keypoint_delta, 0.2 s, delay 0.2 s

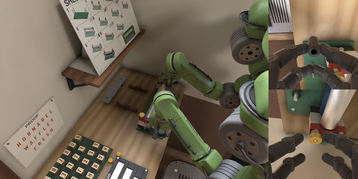R 222 711 794, 11 86 49, -98 0 22, 27, tips 19 -21 146, 18 22 147, -18 21 146, -18 -21 146. L 128 745 479, 4 98 20, -91 -5 41, 11, tips 18 14 146, 18 -13 146, -18 -6 143, -18 5 143. Base. Camera 1678, 1 71 71, 100 -2 0

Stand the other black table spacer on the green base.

R496477524501498500510500499t500501500i500500500m500500500r500500500 L543491581530501488497500481t500487495i500518492m500511494r500490494 B500500500
